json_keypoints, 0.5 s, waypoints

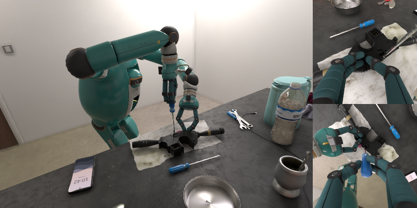R 439 -334 205, 1 0 -100, -11 -99 0, 10, tips 0 -14 145, 12 12 145, -12 15 146. L 495 -313 58, 0 -72 -69, -100 -1 1, 3, tips 0 10 146, 12 -9 146, -12 -10 146. Camera 582 -973 493, -28 86 -42, 96 28 -8
{"right": {"points": [437.9, -333.5, 325.3, 440.6, -318.8, 205.3, 437.3, -348.6, 205.3], "thumb": [0.0, -13.9, 144.8], "index": [11.5, 11.7, 145.5], "middle": [-11.5, 14.6, 146.2]}, "left": {"points": [494.3, -226.8, 140.8, 483.2, -313.4, 57.7, 506.3, -313.1, 57.6], "thumb": [0.0, 10.5, 145.7], "index": [11.5, -9.3, 146.3], "middle": [-11.5, -10.1, 146.3]}}

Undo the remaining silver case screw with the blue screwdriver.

{"right": {"points": [439.9, -334.9, 322.5, 437.8, -325.8, 202.5, 443.4, -345.2, 202.6], "thumb": [0.0, 9.4, 133.6], "index": [11.5, -5.9, 137.6], "middle": [-11.5, -8.2, 135.4]}, "left": {"points": [494.7, -226.5, 135.5, 482.0, -312.5, 51.9, 507.2, -312.2, 51.6], "thumb": [0.0, 10.4, 145.0], "index": [11.5, -9.7, 146.3], "middle": [-11.5, -13.5, 147.9]}}
